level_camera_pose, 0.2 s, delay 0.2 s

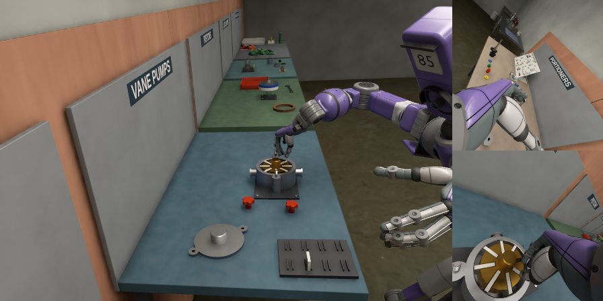R 191 582 1212, -2 100 5, -66 -5 75, 12, tips 15 33 125, 24 60 126, 6 60 126, -10 42 58. L 226 300 443, -92 22 31, 25 -29 92, 96, tips 15 12 123, 21 -106 124, 4 -106 125, -13 -107 122. Base. Camera 698, -3 42 91, 100 6 0
R548646553498600505434495575012t500500500i500500500m500500500r500500500 L557575361408522531525471592096t500500500i500500500m500500500r500500500 B500500500

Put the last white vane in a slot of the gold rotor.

R547636534498600504424496565015t500499500i500502500m500502499r500498508
